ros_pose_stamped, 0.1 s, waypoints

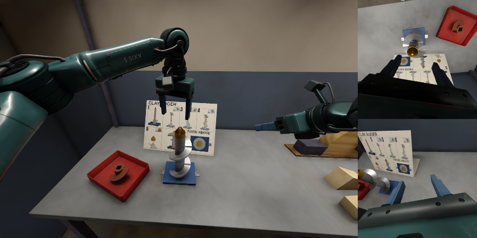R 476 -284 1186, 73 27 -63, 34 -94 -1, 68. L 493 35 1219, 8 0 -100, 34 94 3, 80. Base. Camera 120 4 1411, 87 4 -50, 5 -100 0
right_pose: {position: {x: 0.4762, y: -0.2836, z: 1.1858}, orientation: {x: -0.891, y: -0.155, z: -0.420, w: 0.076}}
right_gripper: {position: 0.0675}
left_pose: {position: {x: 0.4930, y: 0.0352, z: 1.2187}, orientation: {x: 0.171, y: 0.984, z: 0.009, w: 0.041}}
left_gripper: {position: 0.0798}
base: {forward: 0.0000, left: 0.0000, turn_left: 0.000}

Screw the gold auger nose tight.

right_pose: {position: {x: 0.4754, y: -0.2835, z: 1.1853}, orientation: {x: -0.891, y: -0.155, z: -0.420, w: 0.076}}
left_pose: {position: {x: 0.4692, y: 0.1341, z: 1.2260}, orientation: {x: 0.168, y: 0.963, z: 0.031, w: 0.207}}
base: {forward: 0.0000, left: -0.0004, turn_left: 0.000}
